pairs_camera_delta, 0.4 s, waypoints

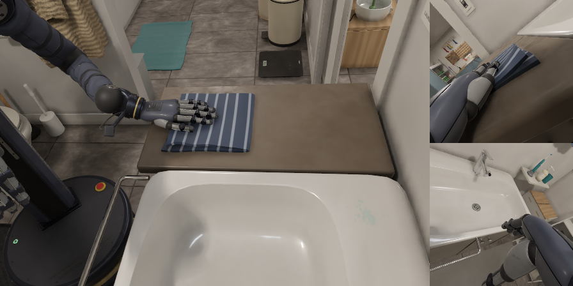R -296 43 468, 13 66 74, 61 54 -58, 96, tips 15 -12 123, 21 106 124, 4 106 125, -13 107 122, -28 104 102. L -76 -18 892, 57 59 57, -81 30 50, 29, tips 51 -105 74, 27 -144 97, 5 -154 102, -18 -145 97, -40 -123 85. Camera 1434, -12 -66 -74

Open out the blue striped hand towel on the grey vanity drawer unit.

R: position x=+2 y=-1 z=+1 rotation rx=-0.1 ry=-0.1 rz=+0.1 | L: position x=-9 y=-26 z=-22 rotation rx=+2.1 ry=-9.3 rz=+8.2 grip=-1 thumb thumb_x=+2 thumb_y=+0 thumb_z=+0 index index_x=+0 index_y=+1 index_z=+1 middle middle_x=+0 middle_y=+0 middle_z=+1 ring ring_x=+0 ring_y=+2 ring_z=+2 little little_x=+1 little_y=+1 little_z=+1
